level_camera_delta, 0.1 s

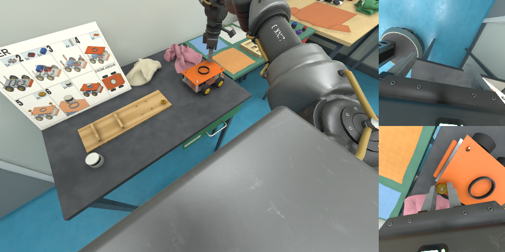R 109 452 711, 0 100 0, -14 0 -99, 25. L -558 363 21, 0 100 0, -65 0 76, 110. Base. Head -36 58. Camera 1324, 0 84 54, 100 0 0

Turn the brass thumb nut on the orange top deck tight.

R501500500500556500476 L500500500 B500500500
